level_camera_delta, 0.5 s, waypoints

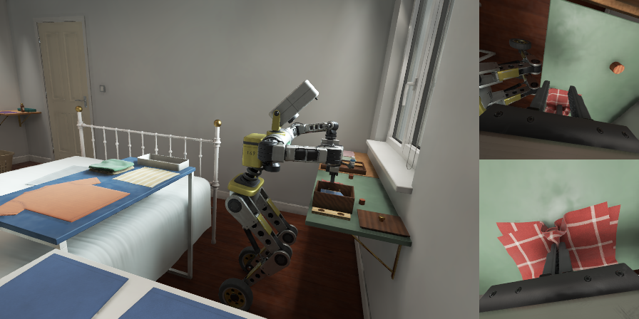R 570 513 1470, 0 100 0, -34 0 -94, 3. L 598 402 1674, -6 98 -19, 94 -1 -34, 37. Base. Camera 1287, 1 26 97, 100 -6 0

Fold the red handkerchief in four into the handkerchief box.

R499494499500500500502 L500500500500500500500
